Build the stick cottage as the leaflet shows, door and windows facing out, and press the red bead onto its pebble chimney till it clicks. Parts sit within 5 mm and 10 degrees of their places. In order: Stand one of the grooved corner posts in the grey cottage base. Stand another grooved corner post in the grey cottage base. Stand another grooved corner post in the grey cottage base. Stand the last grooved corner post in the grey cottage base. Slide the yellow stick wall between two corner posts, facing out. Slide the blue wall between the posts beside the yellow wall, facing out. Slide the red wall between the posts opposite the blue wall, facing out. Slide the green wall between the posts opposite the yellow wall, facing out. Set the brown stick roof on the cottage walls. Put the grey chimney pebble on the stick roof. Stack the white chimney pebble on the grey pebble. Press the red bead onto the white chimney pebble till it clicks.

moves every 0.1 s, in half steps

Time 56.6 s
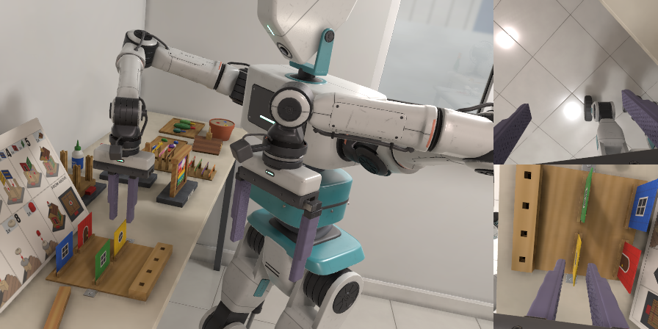C522 R449647497500600501401500516030e440557568 L525611418500600500431500572128e599544405

hold
hold
hold
R500512500500500500492
R502524500
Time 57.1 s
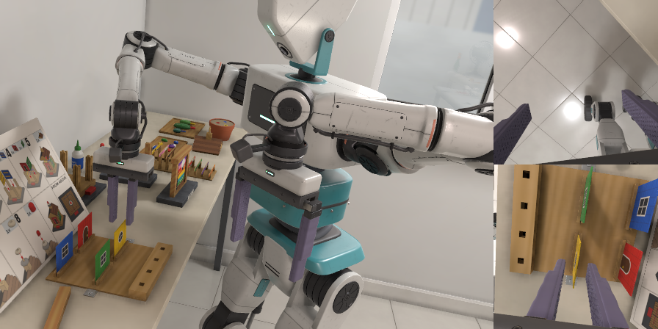C522 R449649497500600500401500516030e440558568 L526611418500600500431500572128e599544405

R502530500
R500528500
R500518500
hold
hold
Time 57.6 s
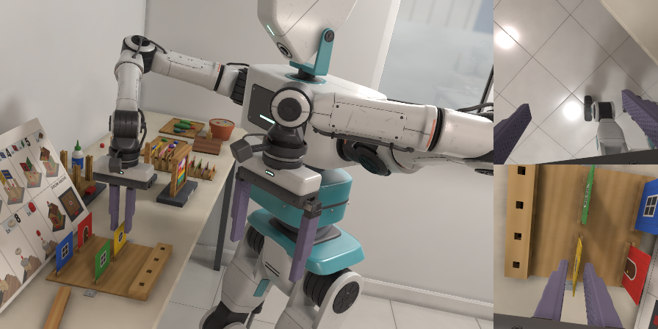C522 R449654497500600500401500516022e439560567 L525611418500600500431500572128e599544405

R500500500500500500478
hold
hold
hold
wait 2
R500484500
